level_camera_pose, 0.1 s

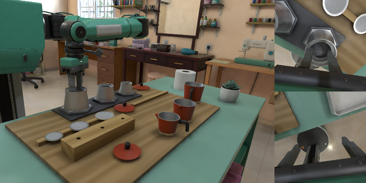R -521 70 497, 0 100 -1, -74 0 -67, 110. L -219 231 708, 0 100 0, -28 0 -96, 37. Base. Camera 337, 2 31 95, 100 -6 0
R370518374500600499426500433110 L445558427500600500472500404037 B500500500

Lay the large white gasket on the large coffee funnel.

L445558427500600500472500404039
